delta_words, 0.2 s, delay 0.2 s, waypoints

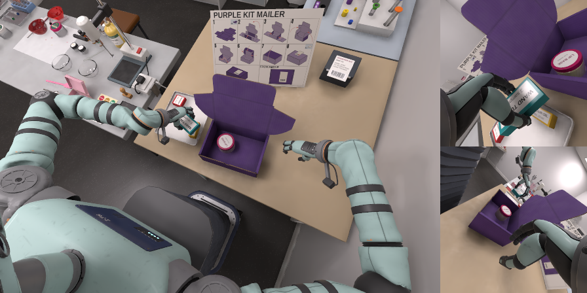R 163 668 187, -7 100 5, -82 -9 57, 36, tips 13 15 105, 18 64 105, 4 64 105. L -222 694 347, 9 99 7, -70 12 -71, 50, tips 12 -4 104, 18 -67 106, 3 -67 105. Base. Camera 1623, -12 94 32, 99 13 0

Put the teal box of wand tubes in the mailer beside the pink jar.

R right 1 tipright 1 close 1t500500499i500500500m500500500 L right 98 up 17 near 65 tipnear 1 cw 20 close 14t501487500i500506499m500505499 B500500500
